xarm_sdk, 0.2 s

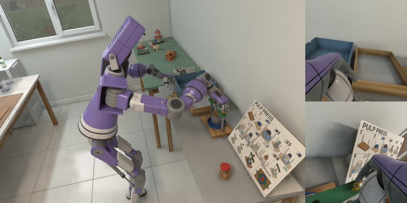R 646 -175 180, 0 0 -100, 65 -76 0, 27, tips 15 18 125, 15 77 125, 6 44 74, -10 40 66. L 454 284 142, 22 -60 -77, -94 -34 0, 27, tips 15 -18 124, 15 -76 126, 6 -43 74, -10 -40 66. Base. Camera 158 -1215 998, 7 84 -54, 98 -16 -12
right.set_servo_cartesian([646.2, -175.4, 180.3, 179.7, 0.1, 40.9])
right.set_gripper_position(241)
right.move_thumb(15.1, 17.9, 124.5)
right.move_index(14.8, 76.6, 125.4)
right.move_middle(6.1, 43.6, 74.3)
right.move_ring(-10.0, 40.4, 65.6)
left.set_servo_cartesian([454.2, 284.4, 141.7, 179.9, -39.7, -69.9])
left.set_gripper_position(235)
left.move_thumb(15.1, -18.1, 124.1)
left.move_index(15.3, -76.0, 125.5)
left.move_middle(6.5, -43.2, 74.2)
left.move_ring(-9.9, -40.4, 65.7)
base.move(0.0, 0.0, 0.0)

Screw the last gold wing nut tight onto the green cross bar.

right.set_servo_cartesian([637.3, -180.7, 181.3, 179.7, 0.1, 40.6])
right.set_gripper_position(248)
right.move_thumb(15.2, 17.0, 124.5)
right.move_index(13.7, 77.9, 125.4)
right.move_middle(5.8, 43.1, 73.5)
right.move_ring(-10.0, 40.4, 65.2)
left.set_servo_cartesian([454.1, 284.2, 142.0, 179.9, -39.7, -69.9])
left.move_thumb(15.1, -17.9, 124.1)
left.move_index(15.3, -75.8, 124.8)
left.move_middle(6.5, -43.2, 74.3)
left.move_ring(-10.0, -40.8, 65.3)
